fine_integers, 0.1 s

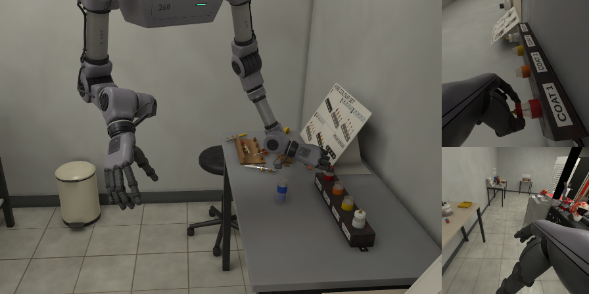R 389 -300 317, 36 30 -88, 65 -76 0, 96, tips 15 -12 123, 26 105 124, 5 106 125, -16 106 122, -40 102 103. L 276 492 96, 27 85 -45, -96 19 -21, 15, tips 14 -25 124, 22 -65 126, 5 -45 63, -12 -43 55, -28 -40 51. Base. Camera 1199 -666 826, -74 53 -42, 58 82 1
38924,-30038,31694,-27188,-9982,-6823,9600,1502,-1208,12305,2592,10546,12443,500,10635,12531,-1610,10621,12173,-3973,10204,10318,27593,49178,9620,-14312,15330,6305,1507,1444,-2501,12428,2205,-6495,12570,500,-4521,6256,-1183,-4336,5534,-2767,-3983,5133,0,0,0

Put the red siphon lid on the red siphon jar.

38893,-30066,31711,-27191,-9985,-6818,9600,1499,-1201,12307,2591,10539,12445,500,10631,12533,-1610,10615,12175,-3972,10200,10320,27378,49290,9909,-14698,14813,5302,0,1811,-4193,12026,2108,-4810,12025,500,-4529,6258,-1172,-4340,5526,-2746,-3991,5126,-16,1,1
